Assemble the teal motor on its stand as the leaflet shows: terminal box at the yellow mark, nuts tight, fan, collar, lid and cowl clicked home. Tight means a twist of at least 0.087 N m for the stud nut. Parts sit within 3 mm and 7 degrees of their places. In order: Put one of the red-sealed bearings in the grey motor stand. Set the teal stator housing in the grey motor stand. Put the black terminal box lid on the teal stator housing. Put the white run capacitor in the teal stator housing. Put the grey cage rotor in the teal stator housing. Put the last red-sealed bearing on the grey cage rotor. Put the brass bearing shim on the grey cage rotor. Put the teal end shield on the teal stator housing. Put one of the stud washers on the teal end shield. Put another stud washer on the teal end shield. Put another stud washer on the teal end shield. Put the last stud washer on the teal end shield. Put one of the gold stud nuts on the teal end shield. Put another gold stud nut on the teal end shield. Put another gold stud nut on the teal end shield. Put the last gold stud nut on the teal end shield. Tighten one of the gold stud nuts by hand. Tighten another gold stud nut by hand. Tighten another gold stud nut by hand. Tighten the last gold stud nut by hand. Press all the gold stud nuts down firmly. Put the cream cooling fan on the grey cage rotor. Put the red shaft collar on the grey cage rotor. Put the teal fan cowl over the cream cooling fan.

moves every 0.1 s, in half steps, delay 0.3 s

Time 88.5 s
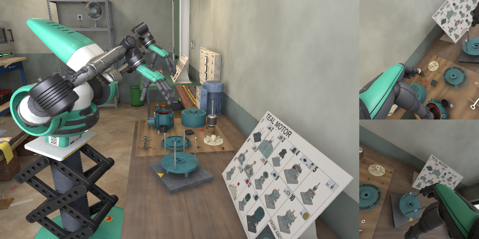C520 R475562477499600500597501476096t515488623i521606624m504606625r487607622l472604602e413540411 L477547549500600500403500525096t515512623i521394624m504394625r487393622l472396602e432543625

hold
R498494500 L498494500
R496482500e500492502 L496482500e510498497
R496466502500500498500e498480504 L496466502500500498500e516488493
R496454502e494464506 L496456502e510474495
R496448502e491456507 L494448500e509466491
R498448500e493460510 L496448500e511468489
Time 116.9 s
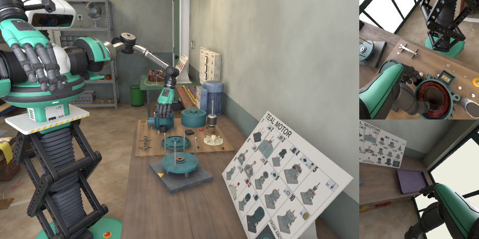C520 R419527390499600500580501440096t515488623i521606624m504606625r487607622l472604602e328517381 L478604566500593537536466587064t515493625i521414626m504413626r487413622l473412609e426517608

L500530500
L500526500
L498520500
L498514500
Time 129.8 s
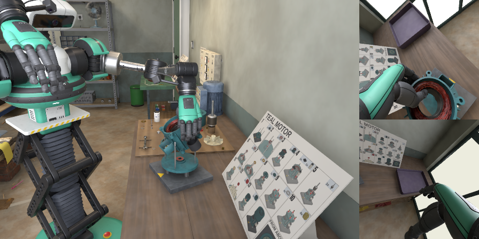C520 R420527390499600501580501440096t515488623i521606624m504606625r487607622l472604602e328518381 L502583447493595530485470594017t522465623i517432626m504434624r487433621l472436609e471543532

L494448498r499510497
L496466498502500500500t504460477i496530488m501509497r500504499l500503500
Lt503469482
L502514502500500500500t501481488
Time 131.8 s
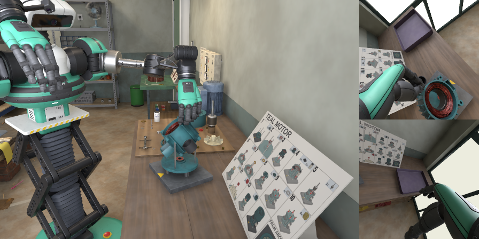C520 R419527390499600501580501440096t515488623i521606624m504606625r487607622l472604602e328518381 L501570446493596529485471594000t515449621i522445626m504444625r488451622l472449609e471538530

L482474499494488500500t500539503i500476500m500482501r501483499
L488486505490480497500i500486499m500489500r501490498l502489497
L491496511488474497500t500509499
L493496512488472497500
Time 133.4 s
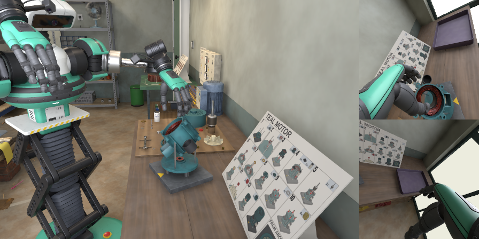C520 R419527390499600501580501440096t515488623i521606624m504606625r487607622l472604602e328518381 L493563451500600498428501570066t515493624i521413626m504413626r488412622l473411609e471539551

L500506506495480492500
L501508508497480492500
L499508508497480492500
L499506508497480492500
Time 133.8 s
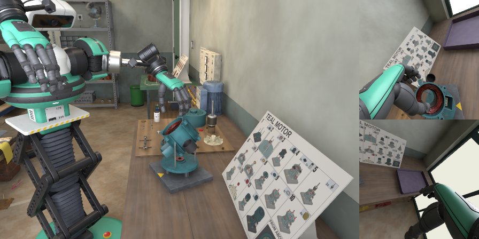C520 R419527390499600501580501440096t515488623i521606624m504606625r487607622l472604602e328518381 L493564453506600494418509557066t515493624i521413626m504413626r488412622l473411609e471540553

L499506508497478492500
L500506506497478490500
L500506506497480490500
L500506506497480492500
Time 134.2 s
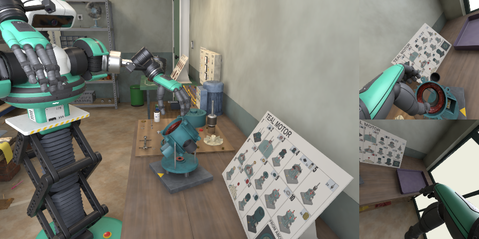C520 R419527390499600501580501440096t515488623i521606624m504606625r487607622l472604602e328518381 L494566454514599492411516543066t515493624i521413626m504413626r488412622l473411609e471542553

L502508506499480492500
L502508506499480490500e501500486
L500506506499480490500
L500504506499484492500
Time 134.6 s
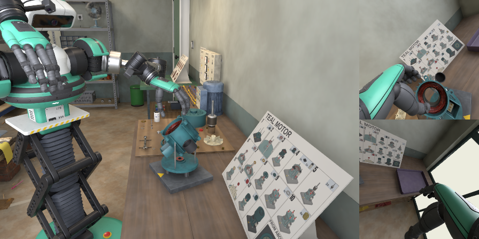C520 R419527390499600500580501440096t515488623i521606624m504606625r487607622l472604602e328518381 L494567456522597492407523527066t515493624i521413626m504413626r488412622l473411609e471543550

L500504504500490494500
L500500502500494498500
L500500500500498500500
hold
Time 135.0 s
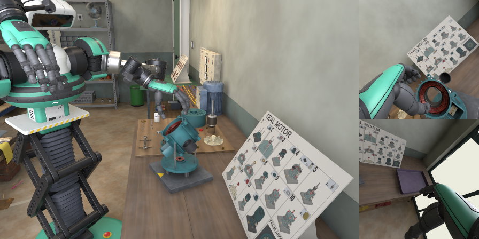C520 R419527390499600501580501440096t515488623i521606624m504606625r487607622l472604602e328517381 L494569457529596495406530515066t515493624i521413626m504413626r488412622l473411609e471544547

hold
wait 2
L504500500
hold
hold
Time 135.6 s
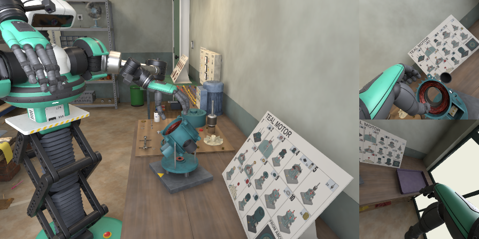C520 R419527390499600501580501440096t515488623i521606624m504606625r487607622l472604602e328517381 L494569457530595495406530513066t515493624i521413626m504413626r488412622l473411609e471544546

L500502500
L508510501
L518520501502498500500
L522526501
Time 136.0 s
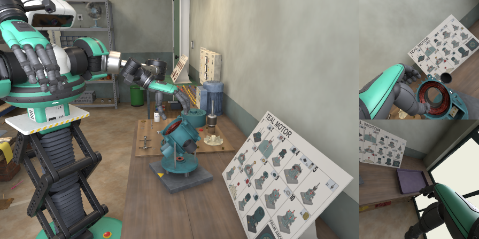C520 R419527390499600501580501440096t515488623i521606624m504606625r487607622l472604602e328517381 L495569457530595495406530513066t515493624i521413626m504413626r488412622l473411609e471544547

L524528502
L524530504
L522530503
L520526501
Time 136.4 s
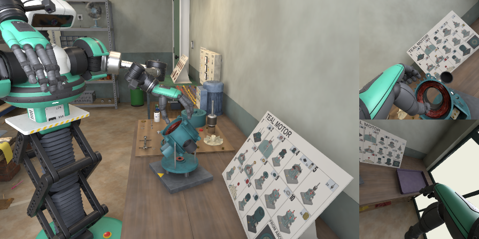C520 R419527390499600501580501440096t515488623i521606624m504606625r487607622l472604602e328517381 L499574457530595497405530513066t515493624i521413626m504413626r488412622l473411609e471545547

L520524501
L516520501
L512514501
L506506502
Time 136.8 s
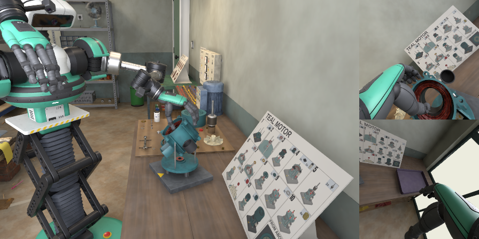C520 R419527390499600500580501440096t515488623i521606624m504606625r487607622l472604602e328517381 L504580458530595497405530513066t515493624i521413626m504413626r488412622l473411609e470547548

hold
hold
hold
Lt500494500i500505500m500505500r500505500l500503500
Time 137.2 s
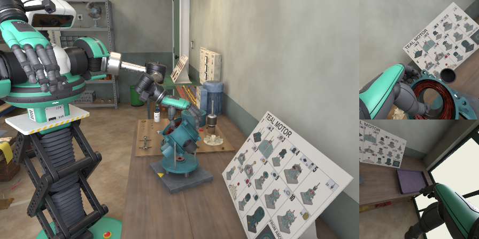C520 R419527390499600501580501440096t515488623i521606624m504606625r487607622l472604602e328517381 L506583458530595497405530513066t515493624i521413626m504413626r488412622l473411609e470548549

L500500500l500503500
Lm500505500r500505500l500502500
Lt500495500i500505500m500505500r500505500l499499499
Lt500496500i500505500m500505500r500505500l499497498
Lt500496500i500505500m500505500r500505500l499495498
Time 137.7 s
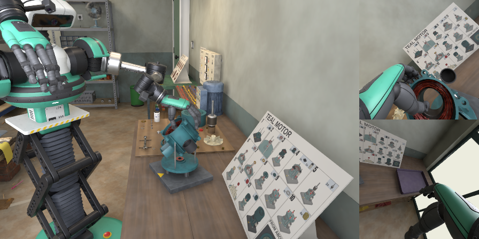C520 R419527390499600501580501440096t515488623i521606624m504606625r487607622l472604602e328517381 L506583458530595497405530513057t515489624i521417626m504417626r488417622l474417611e470548549

Lt500496500i500499500m500506500r500505500l499492498
Lt500496500i500499500m500506500r500505500l499492498
Lt500496500m500501500r500505500
Lt500496500r500505500
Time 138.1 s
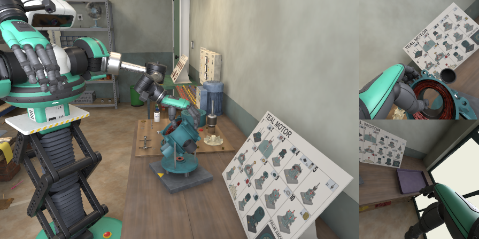C520 R419527390499600501580501440096t515488623i521606624m504606625r487607622l472604602e328517381 L506583458530595496405530513049t515484624i521420626m504422626r488422622l474417611e470548549

Lt500496500r500505500
Lr500505500
Lt500497500r500505500
Lt500497500r500505500
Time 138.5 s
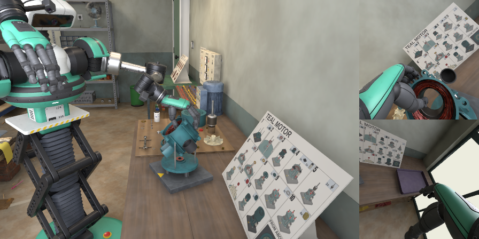C520 R419527390499600500580501440096t515488623i521606624m504606625r487607622l472604602e328517381 L506583458530595497405530513044t515480624i521418626m504423626r488428622l473410609e470548549

Lr500505500
Lt500497500r500505500
Lt500497500r500500499
Lr500500499
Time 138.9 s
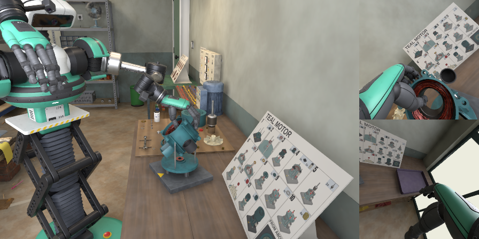C520 R419527390499600500580501440096t515488623i521606624m504606625r487607622l472604602e328517381 L506583458530595497405530513041t515476624i521418626m504423626r488434622l472410609e470548549

Lt499497500
Lt499497500
hold
Lt500497500
Lt500496500r500499500
Lt500493498i499505500m500504499r500492500
Lt502477491i499514498m500509497l500501500
Lt502471488i499518497m501511497
Lt502472488i500518497m501511497r500499500l500502500
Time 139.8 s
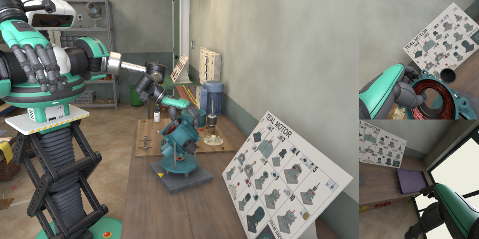C520 R419527390499600501580501440096t515488623i521606624m504606625r487607622l472604602e328517381 L506583458530595497405530513036t516471625i521418626m504422626r488434621l472410609e470548549

Lt501470486i500520496m501512497r500505499l500503501
L500494502t502467484i499522496m501514497l500503501
L500484504t502466483m501515496r500503500l500503501e504488500
L502472504t503465482m500518495r500504500l500501500e504484500
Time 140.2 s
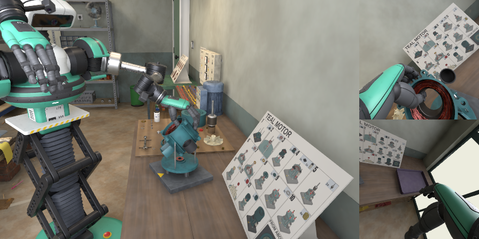C520 R419527390499600501580501440096t515488623i521606624m504606625r487607622l472604602e328517381 L506583458530595496406531513029t517466623i522421625m504424625r488427621l473412609e470549549

L502460504t503464481i499516496m500518495e504482500
L504446504t504463480i500518495m499511497r500504499
L500436502m500510497r500499500
L494424502
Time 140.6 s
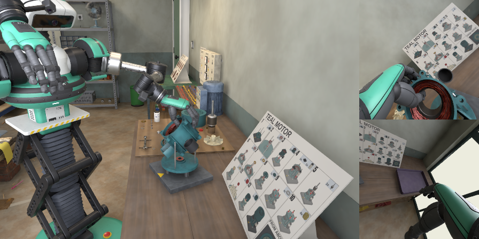C520 R420527390499600501580501440096t515488623i521606624m504606625r487607622l472604602e328518381 L506582458530596497405530514021t517465623i520428625m505430624r488432621l473415610e470548549

L492430501500500500500
L496438502r500502500l500501500
L496448500r500505499
L498446500
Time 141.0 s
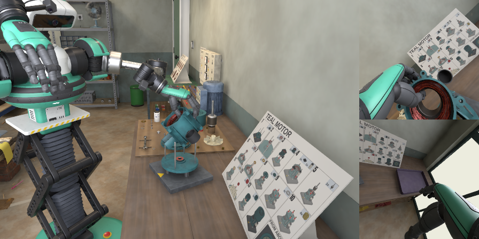C520 R420527390499600501580501440096t515488623i521606624m504606625r487607622l472604602e328518381 L506571458531595497406531513020t516464623i520428625m505430625r487431621l472414610e471544548

L496450500r500502500
L494458502
hold
hold
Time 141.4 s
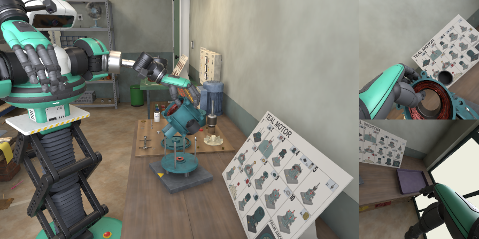C520 R420527390499600501580501440096t515488623i521606624m504606625r487607622l472604602e328518381 L507562458531595497406531513020t516464623i521429625m505430625r487432621l472415610e471541547

hold
hold
L496486502500500504500
hold
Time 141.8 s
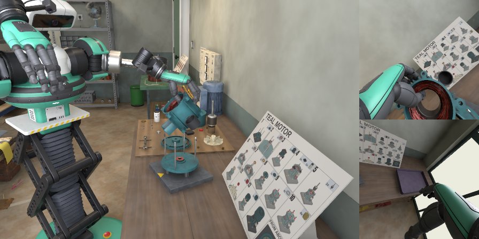C520 R420527390499600501580501440096t515488623i521606624m504606625r487607622l472604602e328518381 L506560458531595497406531513020t516464623i521429625m505430625r487431621l472415610e472540547

L496488502497498508500
L496492502495498514500
L498494504495498518500
L500494506497496518500
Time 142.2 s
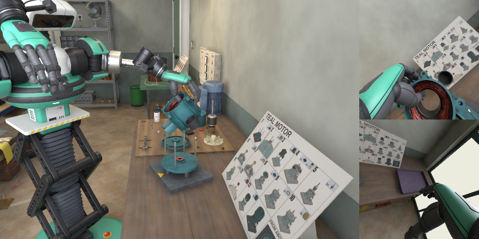C520 R420527390499600501580501440096t515488623i521606624m504606625r487607622l472604602e328518381 L506560458530595497405530513020t516464623i521429625m505430625r487431621l472415610e472540547

L500494506497496520500
L498494504495498520500e500496502
L498494504495496520500
L500494504495496520500
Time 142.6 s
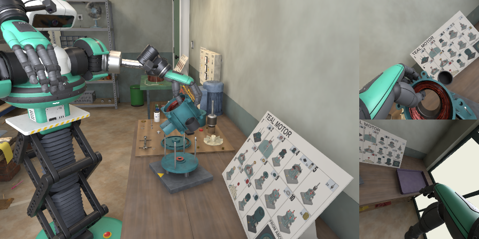C520 R420527390499600501580501440096t515488623i521606624m504606625r487607622l472604602e328518381 L507562459519598495402519510020t515464623i521429625m505430625r487431621l472415610e471541547

L500494504493496520500
L500494504493496520500
L500494506495494520500
L500496506495494520500
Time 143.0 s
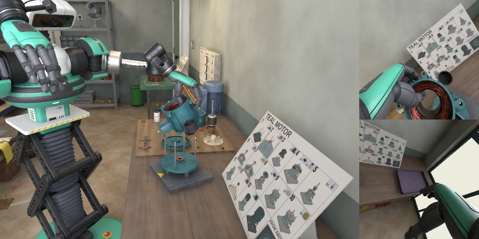C520 R420527390499600501580501440096t515488623i521606624m504606625r487607622l472604602e328517381 L507564459506600492400506507020t515464623i521429625m505430625r487431622l472415610e471541547

L500496504493496520500
L500494504493496520500
L502494506495494520500
L502496506493494522500
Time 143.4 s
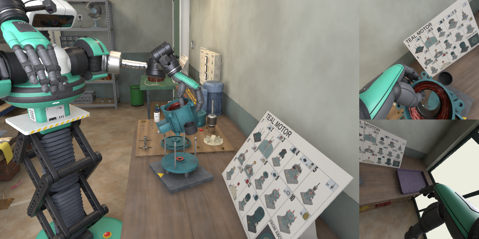C520 R420527390499600501580501440096t515488623i521606624m504606625r487607622l472604602e328518381 L507566459493599488400493503021t515464623i520428625m505429625r487430622l472415610e471542547

L500498506493494522500r501505499e500500506
L500496506493494520500
L502494506493494520500
L502494506493494520500
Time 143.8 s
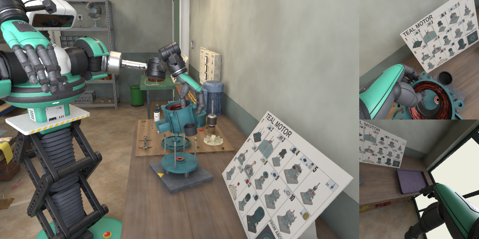C520 R420527390499600501580501440096t515488623i521606624m504606625r487607622l472604602e328517381 L507568460480596482402480500021t515464623i520428625m505428625r487430622l472415610e471543547

L500496506493494518500
L498494504495494514500
L498490504495496510500
L498488502498500506500
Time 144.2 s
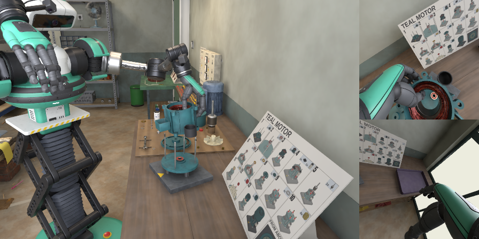C520 R420527390499600501580501440096t515488623i521606624m504606625r487607622l472604602e328518381 L508570460470592477405468497021t515463623i520427625m504428625r488430622l472415610e471544548

hold
hold
hold
L498486504
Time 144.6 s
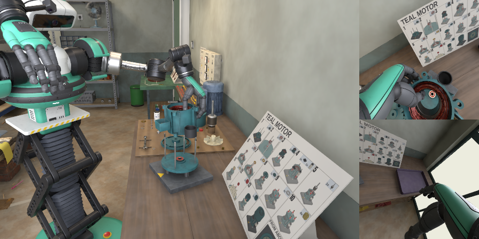C520 R420527390499600501580501440096t515488623i521606624m504606625r487607622l472604602e328518381 L508571460466591475407464496021t515463623i520427625m504427625r488429622l472415610e471545548

L496484504
L496482506
L496484504
hold
L496488502498500504500
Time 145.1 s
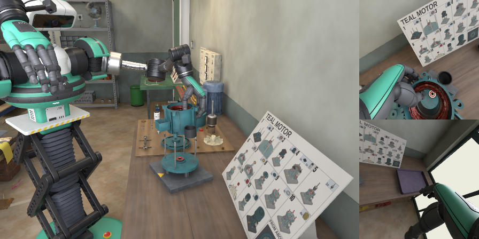C520 R420527390499600501580501440096t515488623i521606624m504606625r487607622l472604602e328518381 L507570461466591475407464496021t515463623i520427625m504427625r488429622l472415610e471544548

hold
hold
L498488502498498506500
L498490502497496510500
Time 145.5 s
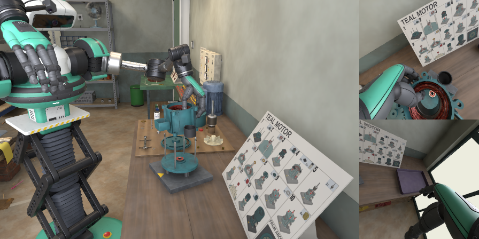C520 R420527390499600501580501440096t515488623i521606624m504606625r487607622l472604602e328518381 L507570461466591475407464496021t515463623i520427625m504427625r488429622l472415610e471544548

L498492502497496510500
L498494502495496510500
L500502502
L500508504
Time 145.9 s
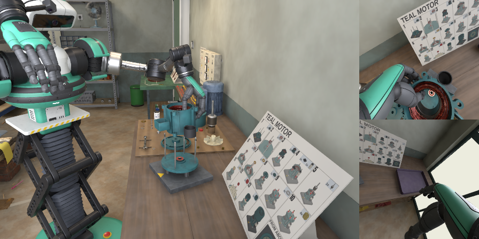C520 R420527390499600501580501440096t515488623i521606624m504606625r487607622l472604602e328518381 L507571460464590474408461494021t515463623i520427625m504427625r488429622l472415610e471545548

L498502504
hold
L498486502
hold
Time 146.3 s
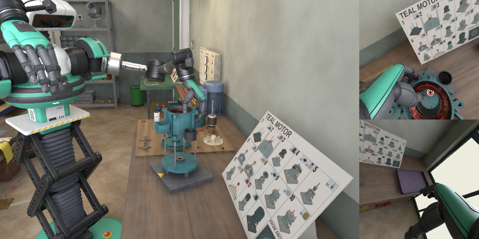C520 R420527390499600501580501440096t515488623i521606624m504606625r487607622l472604602e328518381 L507574460463588472409459493021t515463623i520427625m504427625r488429622l472415610e470546548

hold
hold
L498494502500498506500
L498502502
L498508504
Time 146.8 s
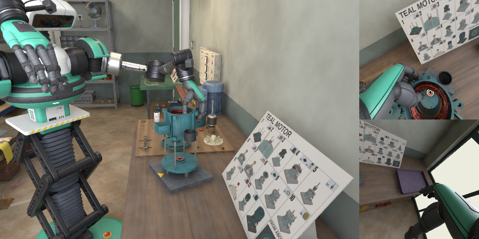C520 R420527390499600501580501440096t515488623i521606624m504606625r487607622l472604602e328518381 L507574460463589472409460493021t515463623i520426625m504427625r488429622l472415610e470546548

L498506504
L498500504
hold
hold
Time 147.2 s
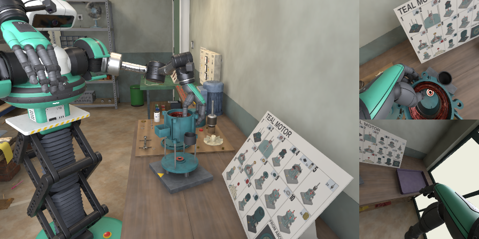C520 R420528390499600501580501440096t515488623i521606624m504606625r487607622l472604602e328518381 L507577460462588473409459492021t515463623i520426625m504427625r488429622l472415610e470547548

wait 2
L498498502
L498512502
L496522502e497506508
L498522502e497506508
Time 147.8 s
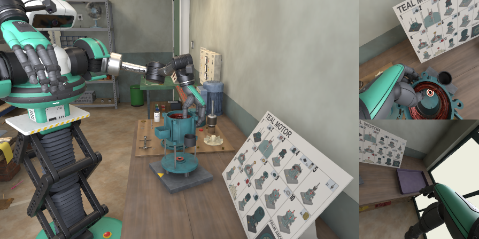C520 R420527390499600501580501440096t515488623i521606624m504606625r487607622l472604602e328518381 L507578460462588473409459492021t515463623i520426625m504427625r488429622l472415610e470548548

L498526504e496510506
L496532504e496512506
L496532502e496512506
L496530502498500504500e496512504
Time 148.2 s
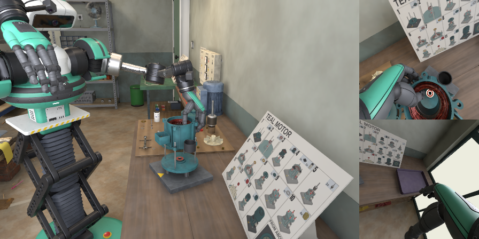C520 R420528390499600501580501440096t515488623i521606624m504606625r487607622l472604602e328518381 L507585460462588473409459492022t515463623i520426625m504427625r488429622l472415610e470550549

L498522502e496508504
L498512502e498506502
L496498502e500502500
Le500498500
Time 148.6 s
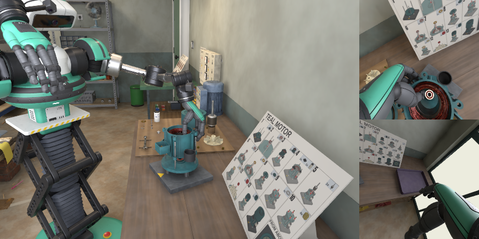C520 R420527390499600501580501440096t515488623i521606624m504606625r487607622l472604602e328518381 L507594460462588472409459493022t515463623i520426625m504426625r488429622l472415610e468553550

L498486502
hold
L498488502
L498496502
